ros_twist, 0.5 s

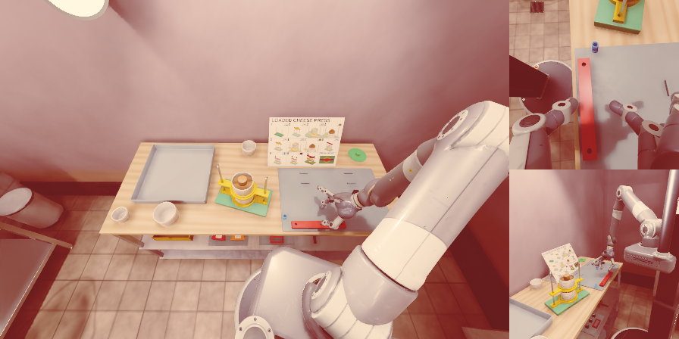R 438 -15 118, -9 44 -89, 98 21 0, 54, tips 0 -40 176, 30 125 156, 0 38 178, -30 123 159. Base. Head 19 55. Camera 8 180 980, 54 19 -82, 33 -94 0

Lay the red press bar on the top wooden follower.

twist: {linear: {x: -0.023, y: -0.035, z: -0.084}, angular: {x: 0.02, y: 0.00, z: 0.23}}
gripper: {position: 0.055}
thumb: {thumb_x: 0.000, thumb_y: 0.000, thumb_z: 0.000}
index: {index_x: 0.000, index_y: 0.000, index_z: 0.000}
middle: {middle_x: 0.000, middle_y: 0.000, middle_z: 0.000}
ring: {ring_x: 0.000, ring_y: 0.000, ring_z: 0.000}
cmd_vel: {linear: {x: 0.000, y: 0.000}, angular: {z: 0.000}}
head: {pan: 0.00, tilt: 0.00}
